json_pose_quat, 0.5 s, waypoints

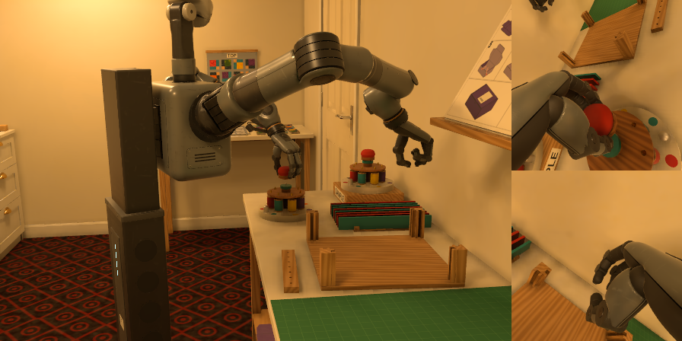R 569 -332 245, 0 0 -100, 94 -35 0, 5, tips 17 31 108, 25 61 109, 6 44 75, -13 41 66. L 441 138 153, 0 1 -100, -29 96 1, 42, tips 17 -16 123, 26 -75 124, 6 -74 124, -13 -42 57. Base. Camera -429 -1401 560, 43 88 -22, 90 -45 -2
{"right": {"position": [0.569, -0.332, 0.245], "rotation": [0.001, -0.820, -0.572, 0.001], "gripper": 0.005, "thumb": [0.017, 0.031, 0.108], "index": [0.025, 0.061, 0.109], "middle": [0.006, 0.044, 0.075], "ring": [-0.013, 0.041, 0.066]}, "left": {"position": [0.441, 0.138, 0.153], "rotation": [0.000, 0.148, -0.989, -0.005], "gripper": 0.042, "thumb": [0.017, -0.016, 0.123], "index": [0.026, -0.075, 0.124], "middle": [0.006, -0.074, 0.124], "ring": [-0.013, -0.042, 0.057]}, "base": [0.000, 0.000, 0.000]}

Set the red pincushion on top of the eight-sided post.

{"right": {"position": [0.569, -0.333, 0.245]}, "left": {"position": [0.454, 0.158, 0.142], "rotation": [0.000, 0.172, -0.985, -0.005], "gripper": 0.027, "thumb": [0.018, -0.034, 0.120], "index": [0.025, -0.064, 0.122], "middle": [0.006, -0.065, 0.122], "ring": [-0.013, -0.041, 0.058]}}
